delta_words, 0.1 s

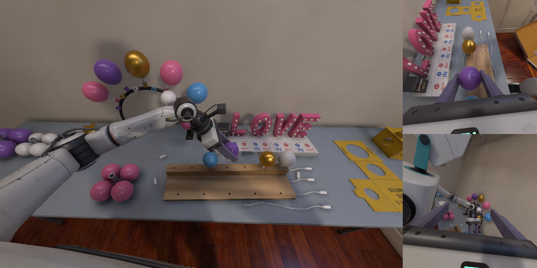R 234 87 55, -84 7 53, 51 -25 83, 128. L 119 422 323, 64 77 0, 8 -7 -99, 61. Base. Head 9 45. Camera 598, 0 71 71, 100 0 0

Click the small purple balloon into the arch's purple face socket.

R right 0 L left 21 up 45 away 5 tipaway 3 close 6
